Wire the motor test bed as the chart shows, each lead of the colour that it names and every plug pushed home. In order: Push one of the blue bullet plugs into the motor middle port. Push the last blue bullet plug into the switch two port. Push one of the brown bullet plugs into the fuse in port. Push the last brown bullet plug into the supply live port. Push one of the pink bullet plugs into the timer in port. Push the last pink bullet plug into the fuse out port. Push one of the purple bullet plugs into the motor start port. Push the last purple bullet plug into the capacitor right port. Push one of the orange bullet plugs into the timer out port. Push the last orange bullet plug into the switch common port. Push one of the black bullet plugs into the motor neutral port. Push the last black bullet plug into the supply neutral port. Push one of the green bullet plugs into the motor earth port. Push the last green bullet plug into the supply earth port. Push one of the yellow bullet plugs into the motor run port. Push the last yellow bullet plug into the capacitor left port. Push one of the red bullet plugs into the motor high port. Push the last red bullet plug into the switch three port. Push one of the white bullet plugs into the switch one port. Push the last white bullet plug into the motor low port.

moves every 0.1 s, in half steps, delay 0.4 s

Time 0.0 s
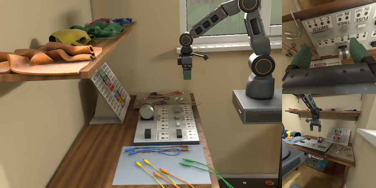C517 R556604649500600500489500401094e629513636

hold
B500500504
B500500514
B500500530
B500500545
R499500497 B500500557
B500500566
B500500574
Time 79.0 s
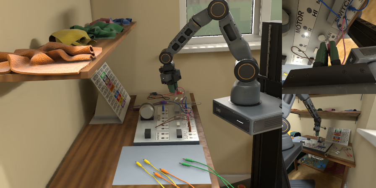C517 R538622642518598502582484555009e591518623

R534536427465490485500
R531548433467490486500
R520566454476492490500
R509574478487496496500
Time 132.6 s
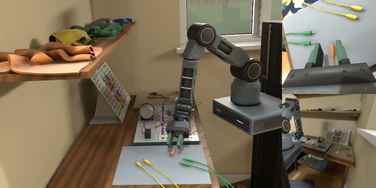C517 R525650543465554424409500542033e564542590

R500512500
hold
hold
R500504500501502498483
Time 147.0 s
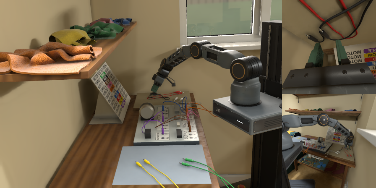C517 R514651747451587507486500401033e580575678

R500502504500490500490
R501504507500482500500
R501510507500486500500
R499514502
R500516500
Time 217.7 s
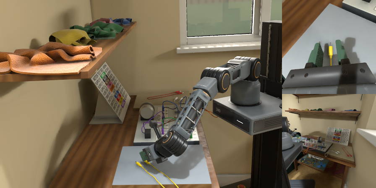C517 R496649530448555565578500563033e572584554

R500512500
R500508500
hold
hold
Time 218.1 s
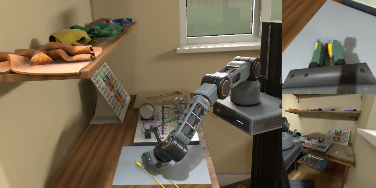C517 R496654529449554567580500560018e572591554

R501508503500500500483
hold
hold
hold
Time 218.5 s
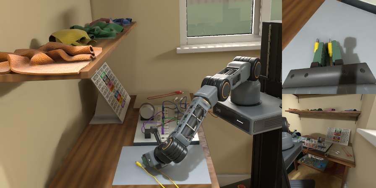C517 R496655529449554567580501560016e572593554

hold
hold
hold
hold
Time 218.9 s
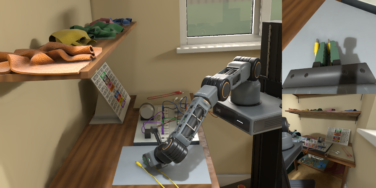C517 R496655529449554567580501560010e572593553

R498488499
R499464502496500498500
R498434517487506494500
R498418539478512489500
R498420557472518489500
R503432566469520487500
R505442572467520486500
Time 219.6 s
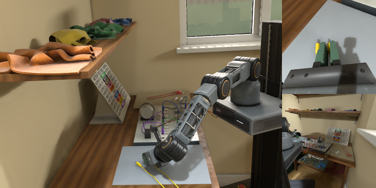C517 R496652529449554567580501560009e572588554

R506448574466520488500
R508456575468520489500
R508462578468520489500
R511470581468520489500
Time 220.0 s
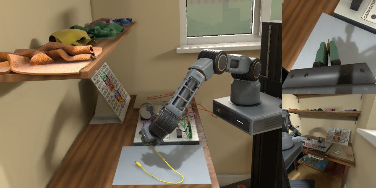C517 R496636540460570560586505551009e570563561

R512474584465520489500
R514482585467520490500
R515486588467520490500
R517492587469520491500
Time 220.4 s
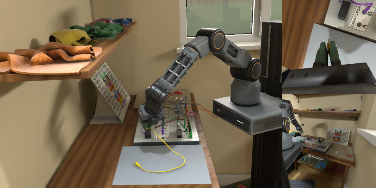C517 R498627555474585546592509537009e571544575

R519492588468520493500
R521496588467522495500
R522498591467522495500
R522500591467522495500
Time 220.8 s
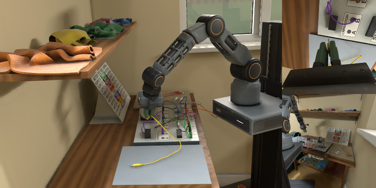C517 R501623573485595526597509522009e574532590

R525500590468522497500
R527504589468522497500
R529506590468522497500
R529508590468522497500
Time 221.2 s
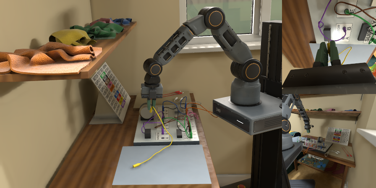C517 R505622592491600504600509504009e578525604

R530510588469524500500
R532516585468524502500
R531522582470522503500
R530534579470522503500
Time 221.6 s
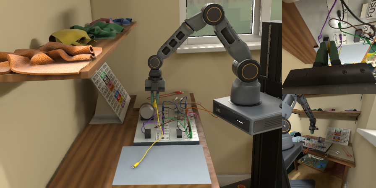C517 R511623610492598482599506487009e581522615

R529548572471520504500
R521566548479514503500
R511574523487508503500
R501564503
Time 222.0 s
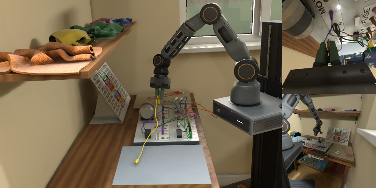C517 R517626628486591461595502469009e582523627

R499542497
R502520496
R501506498
hold
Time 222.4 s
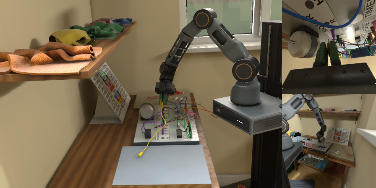C517 R522639639479583449591498459009e577530639

hold
hold
hold
hold
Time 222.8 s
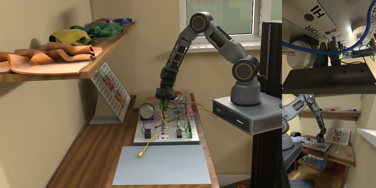C517 R522644638478583449591499459009e574533640

R501506503501500503500
R503514504
R504518502501502503500
R502518501
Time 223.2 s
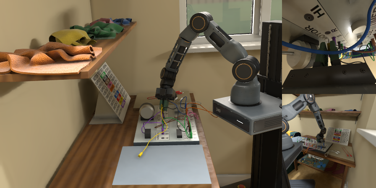C517 R522644638478583449591499459009e574533640

R500516500
R499514502
R500508500
R500504500
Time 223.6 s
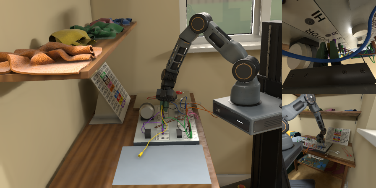C517 R522647639477583450591500459009e573534641

hold
hold
R500508500
R500516500
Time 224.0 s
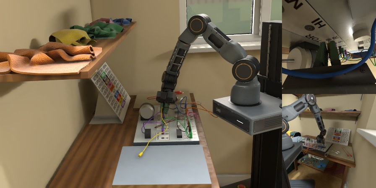C517 R522649639476583450591501458009e572536642

R500522500
R500520500
R500518500
R501514498
